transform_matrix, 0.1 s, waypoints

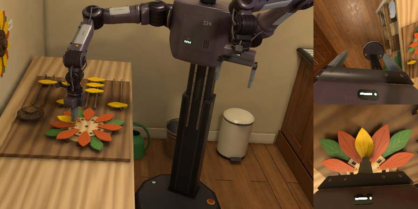R 468 -422 66, 1 0 -100, -100 -4 -1, 0. L 450 238 422, 0 0 -100, 0 -100 0, 110. Base. Camera 1788 414 980, -84 -29 -46, -37 92 10
right matrix: 0.040 -0.999 0.007 0.468 -0.999 -0.040 -0.003 -0.422 0.004 -0.007 -1.000 0.066; gripper: 0.000
left matrix: 1.000 0.000 0.002 0.450 0.000 -1.000 -0.001 0.238 0.002 0.001 -1.000 0.422; gripper: 0.110
base: 0.000 0.000 0.000

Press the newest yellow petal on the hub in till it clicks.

right matrix: 0.043 -0.999 0.004 0.467 -0.999 -0.043 -0.002 -0.421 0.002 -0.004 -1.000 0.051
left matrix: 1.000 -0.001 -0.001 0.453 -0.001 -1.000 0.001 0.236 -0.001 -0.001 -1.000 0.422
